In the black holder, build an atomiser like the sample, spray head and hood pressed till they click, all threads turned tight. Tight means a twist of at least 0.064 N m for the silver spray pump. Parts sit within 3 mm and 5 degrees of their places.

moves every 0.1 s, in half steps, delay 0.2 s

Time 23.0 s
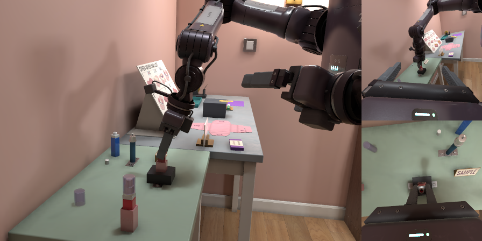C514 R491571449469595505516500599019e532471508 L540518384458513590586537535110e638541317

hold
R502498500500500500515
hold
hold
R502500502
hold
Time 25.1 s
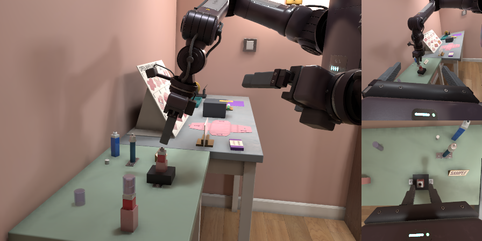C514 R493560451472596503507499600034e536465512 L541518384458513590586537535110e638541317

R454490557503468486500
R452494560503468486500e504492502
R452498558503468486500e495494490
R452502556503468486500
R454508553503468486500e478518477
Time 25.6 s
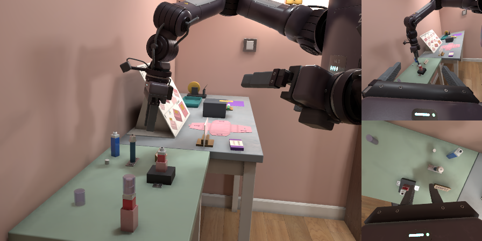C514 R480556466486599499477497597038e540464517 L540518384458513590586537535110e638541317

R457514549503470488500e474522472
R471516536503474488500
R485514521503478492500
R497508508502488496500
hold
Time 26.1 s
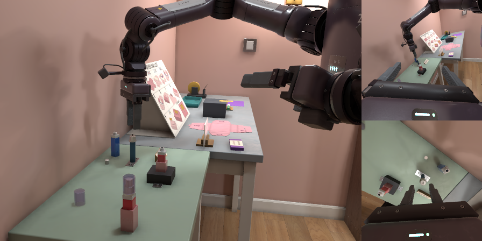C514 R469560478499600499452500588038e535467511 L540518384458513590586537535110e638541317

hold
hold
hold
hold
hold
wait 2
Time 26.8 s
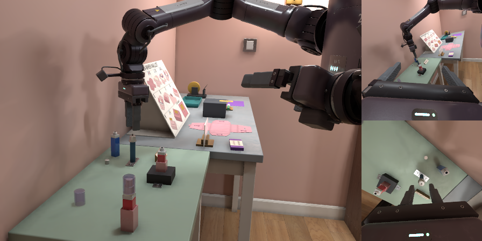C514 R469561479500600500449500586038e533467509 L540518384458513590586537535110e638541317

R502514500
R500528500
R500530500
R502524500
R504520500e494522500
R502514500e494526502
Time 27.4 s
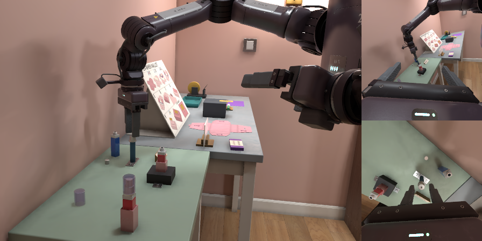C514 R469566479500600500449500586038e532470509 L540518384458513590586537535110e638541317

R502508502e498514502
hold
hold
R502498500500500500462
hold
hold
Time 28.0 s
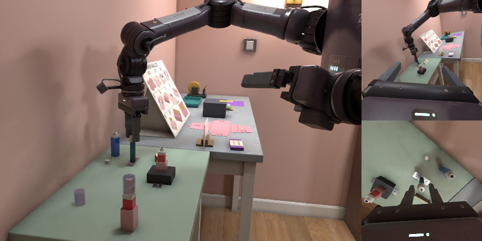C514 R469569479500600500449500586038e532473510 L540518384458513590586537535110e638541317

hold
hold
hold
hold
hold
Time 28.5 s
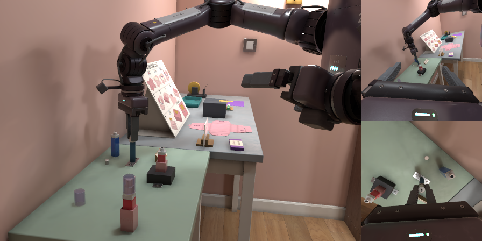C514 R469569479500600500449500586017e532473510 L540518384458513590586537535110e638541317

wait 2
R502476500
R502454500
R504438500
R504434500
R504434500500498500500
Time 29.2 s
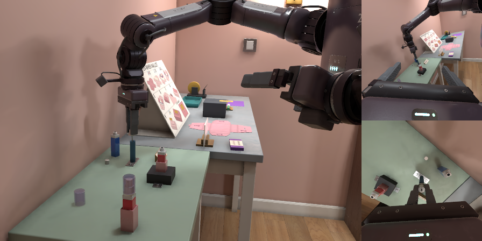C514 R469563479500600500449500586017e533471510 L540518384458513590586537535110e638541317

R506440498500494500500
R515450487500482500500
R524458474500470500500
R530468466500464500500
R531474462500464500500
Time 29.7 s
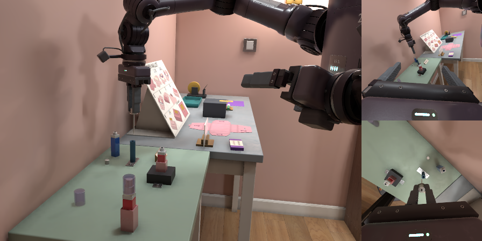C514 R471547477500600500441500581017e535464511 L540518384458513590586537535110e638541317

R533480460500464500500e505474488
R535484459500464500500e507466481
R537488459500462500500e507472483
R537490457500462500500
R535494457500464500500
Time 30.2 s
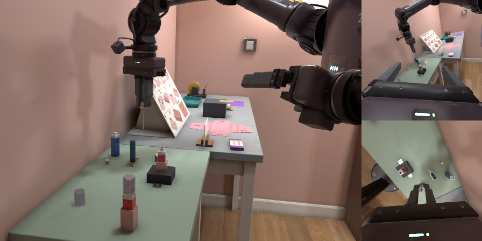C514 R479541466500600500417500555017e538457509 L540518384458513590586537535110e638541317

R535496459500464498500
R535500459500464498500
R535504459500464500500
R530512466498470500500
R520518476498480500500
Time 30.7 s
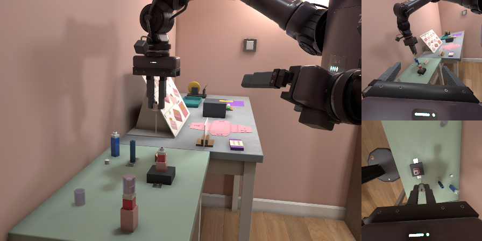C514 R488541454500600500403500523017e539453506 L540518384458513590586537535110e638541317

R511526489500490500500
R506528500
R502516502
hold
R502498502
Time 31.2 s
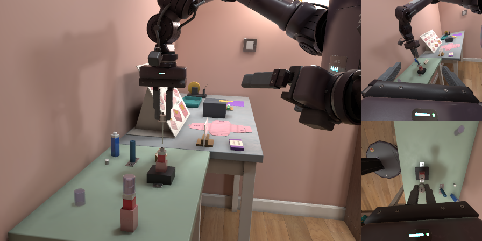C514 R492547449500600500400500510017e537454505 L540518384458513590586537535110e638541317

hold
hold
hold
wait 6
R502516500498500500500
R502534500
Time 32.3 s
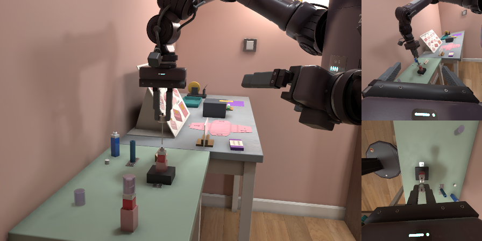C514 R492547449500600500400500510017e537455505 L540518384458513590586537535110e638541317

R502544502498500500500
R502546502
R502546502
R502540502
R502528502
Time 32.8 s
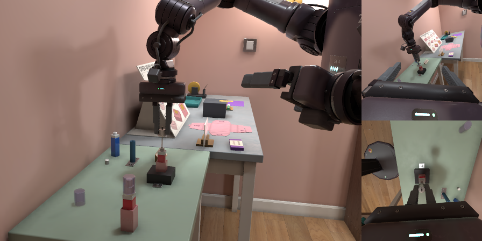C514 R492557449500600499400500510017e535459505 L540518384458513590586537535110e638541317

R502516502
R502510502e494514500
R502510502e492520503
R502510502
R502510502
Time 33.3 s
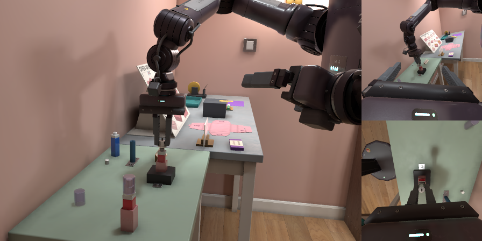C514 R492563449500600499400500510017e533463505 L540518384458513590586537535110e638541317

hold
hold
R502500500500544500500
R502500500500588500500
R502500502498602500500
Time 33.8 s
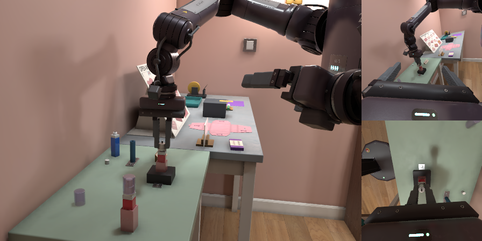C514 R492565449500600499401500514017e532465506 L540518384458513590586537535110e638541317

R502500502498604500500
R502500500500604500500e496516502
R502500500500604500500
R504500500500604500500e498512502
R504500500500604500500e498500494
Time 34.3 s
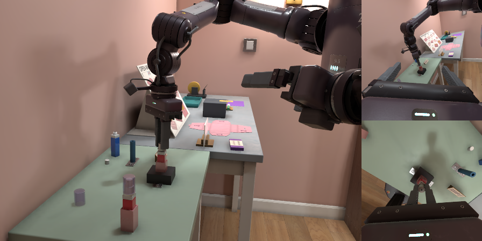C514 R492565449499600499456500590017e531471508 L540518384458513590586537535110e638541317

R502500500500604500500
R502500500500604500500e497494492
R502500502500604500500
R504500502500604500500e498502496
R504498500498604500500e500494496
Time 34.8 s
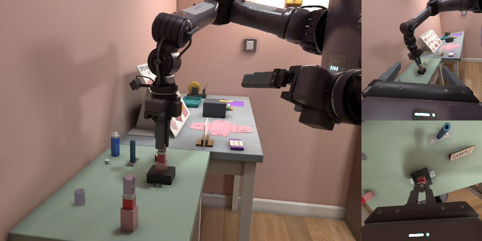C514 R492565449499600501551500586017e531471507 L540518384458513590586537535110e638541317

R504498500500604500500
R502498502500604500500e495502490
R502500502500604500500e497496492
R502498502500604500500e498500494
R504498502498604498500e498500494
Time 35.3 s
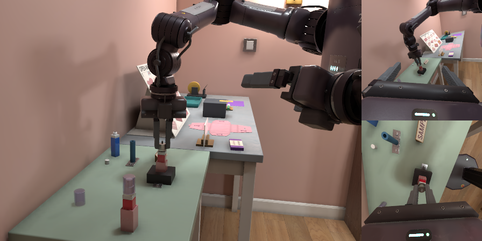C514 R492565449499600502600501505017e531471507 L540518384458513590586537535110e638541317

R504498502498604498500
R502498502500604500500e498500496
R502500502500604500500e497496492
R502498500500604500500
R504498500500604498500
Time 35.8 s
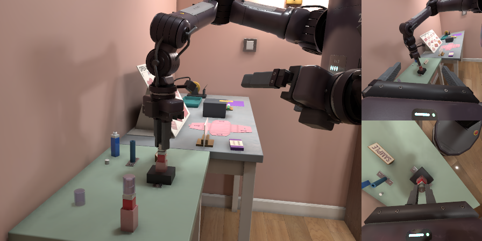C514 R492565449501600501559501419017e531471507 L540518384458513590586537535110e638541317

R504498500498596500510e498516504
R502500502500560500500
R502498502500520500500
hold
hold
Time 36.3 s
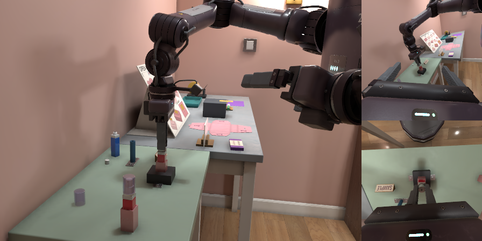C514 R492565449501600501487501401019e530474507 L540518384458513590586537535110e638541317

hold
hold
hold
hold
hold
R502498500500454500500
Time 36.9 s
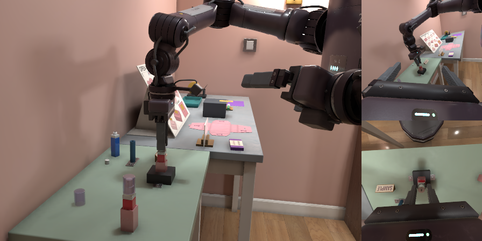C514 R492565449501600500487501401027e531474508 L540518384458513590586537535110e638541317

R502500500500408500500
R502500502500392500500e499480486
R502498502500392500500
R502498502500392500500
R502498502500390500500e501478488
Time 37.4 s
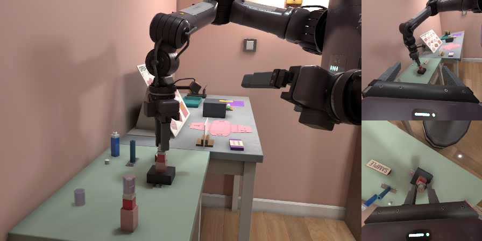C514 R492565449501600501550500413027e531471506 L540518384458513590586537535110e638541317

R502498502500390500500
R502498500500392500500
R502500502500392500500e503478488
R502498502500390500500e502490496
R502498502500390500500
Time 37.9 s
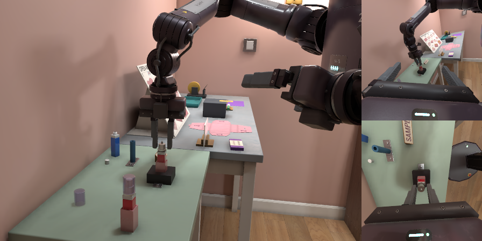C514 R492565449500600502600500499027e531466504 L540518384458513590586537535110e638541317

R502500502500390500500e500504502
R502500502500390500500
R502500502500392500500e498508502
R500498500498392500500
R502500502500390500500e498508504
